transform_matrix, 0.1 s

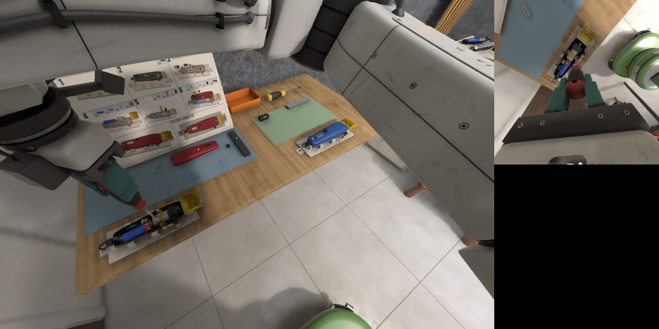R 716 288 1063, -2 2 -100, -65 -76 0, 31. Base. Head -28 54. Camera 506 161 1304, 51 -27 -81, -47 -88 0
matrix: 0.756 -0.654 -0.024 0.716 -0.654 -0.757 0.019 0.288 -0.030 0.002 -1.000 1.063; gripper: 0.031
base: 0.000 0.000 0.000
head: -0.488 0.950

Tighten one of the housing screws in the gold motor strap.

matrix: 0.979 -0.201 -0.031 0.717 -0.201 -0.980 0.005 0.290 -0.031 0.001 -1.000 1.063; gripper: 0.021
